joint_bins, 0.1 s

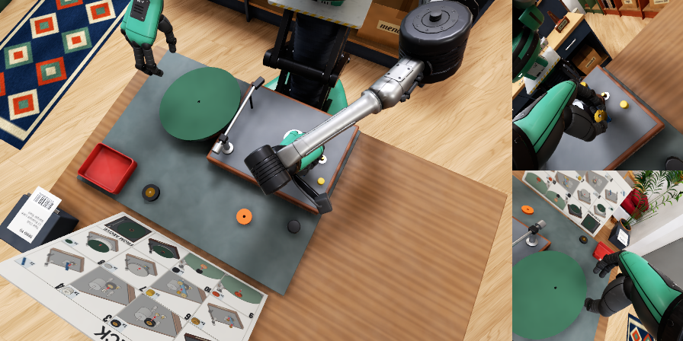R joints 100 75 -73 133 -109 86 -119, 441 -230 1050, 0 0 -100, 100 -8 0, 50, tips 15 14 124, 24 79 125, 6 79 125, -10 40 66, -22 39 60. L joints 107 14 -112 53 -59 115 21, 524 143 943, 1 1 -100, 96 -29 0, 17, tips 15 -28 124, 25 -59 126, 6 -61 125, -10 -42 56, -22 -42 51. Torso joints 232. Base. Camera 745 163 1588, -25 -18 -95, -40 92 -6

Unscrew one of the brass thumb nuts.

128 128 128 128 128 128 128 133 128 128 128 128 128 128 128 128 128 128 128 128 128 128 128 127 139 133 133 141 115 164 6 128 128 128 128 128 128 128 128 128 128 128 128 128 128 128 128 128 128 128
